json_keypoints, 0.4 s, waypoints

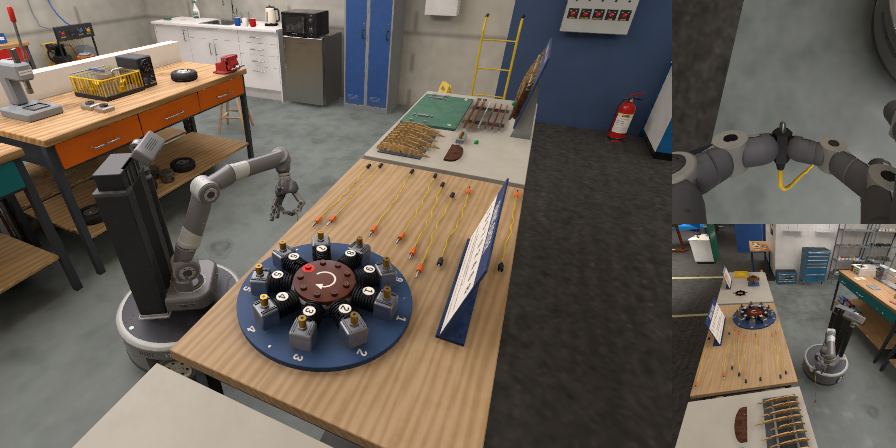R 562 174 600, 12 -40 -91, -91 32 -26, 6, tips 0 -17 158, 30 95 176, 0 12 160, -30 95 176. Base. Camera 600 -1491 1644, 9 83 -56, 99 -11 0
{"arm": {"points": [547.5, 222.0, 709.3, 573.6, 169.5, 603.8, 549.5, 177.8, 597.0], "thumb": [0.0, -17.2, 158.0], "index": [30.3, 95.2, 176.5], "middle": [0.0, 12.4, 160.3], "ring": [-30.3, 95.4, 176.0]}, "base": [0.0, 0.0, 0.000]}

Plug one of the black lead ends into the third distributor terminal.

{"arm": {"points": [547.5, 221.6, 803.0, 570.7, 170.2, 696.6, 552.5, 176.5, 691.4], "thumb": [0.0, -5.4, 151.0], "index": [30.3, 94.8, 176.6], "middle": [0.0, -6.6, 148.3], "ring": [-30.3, 95.1, 176.1]}}
